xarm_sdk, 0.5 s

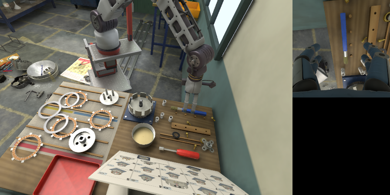R 929 241 78, 9 9 -99, 77 -64 1, 111, tips 18 -61 147, 18 66 147, -18 66 147, -18 -66 147. Camera 1223 -175 626, -56 31 -77, 43 90 5
arm.set_servo_cartesian([928.6, 240.7, 78.5, 179.2, -7.3, 50.5])
arm.set_gripper_position(748)
arm.move_thumb(18.4, -61.5, 146.8)
arm.move_index(18.4, 65.5, 147.0)
arm.move_middle(-18.4, 65.6, 147.4)
arm.move_ring(-18.4, -65.6, 147.3)

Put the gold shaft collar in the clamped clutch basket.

arm.set_servo_cartesian([1028.3, 206.4, 73.9, 182.4, -24.9, 38.6])
arm.set_gripper_position(550)
arm.move_thumb(18.3, -50.5, 146.1)
arm.move_index(18.4, 44.3, 146.3)
arm.move_middle(-18.4, 45.2, 146.7)
arm.move_ring(-18.4, -45.3, 146.5)
